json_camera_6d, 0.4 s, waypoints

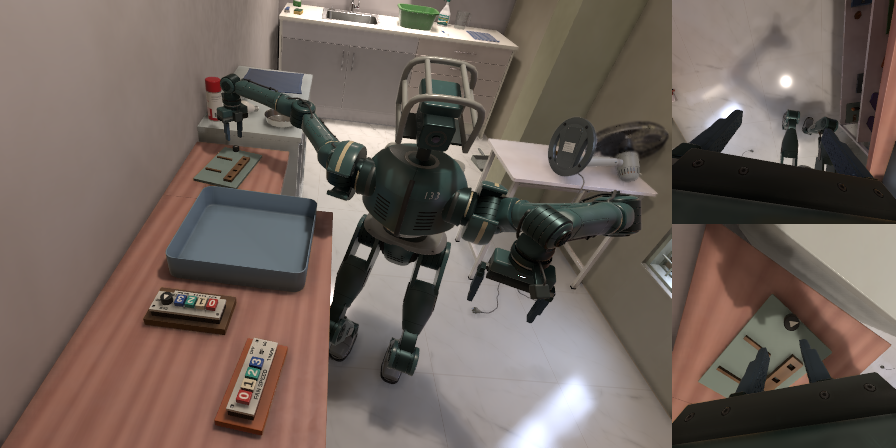R -410 -354 1556, -11 78 61, 72 -37 59, 43. L 339 166 798, -12 78 62, -92 -32 23, 110. Base. Camera 1630, 12 -78 -62
{"right": {"position": [-0.410, -0.354, 1.556], "rotation": [-0.691, -0.503, 0.520, 0.715, -0.368, 0.594], "gripper": 0.043}, "left": {"position": [0.339, 0.166, 0.798], "rotation": [-0.376, 0.544, -0.750, -0.919, -0.321, 0.228], "gripper": 0.110}, "base": [0.000, 0.000, 0.000]}

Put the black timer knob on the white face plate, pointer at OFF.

{"right": {"position": [-0.413, -0.343, 1.597], "rotation": [-0.679, -0.518, 0.520, 0.725, -0.363, 0.585], "gripper": 0.043}, "left": {"position": [0.339, 0.166, 0.798], "rotation": [-0.376, 0.544, -0.750, -0.919, -0.320, 0.229], "gripper": 0.110}, "base": [0.000, 0.000, 0.000]}
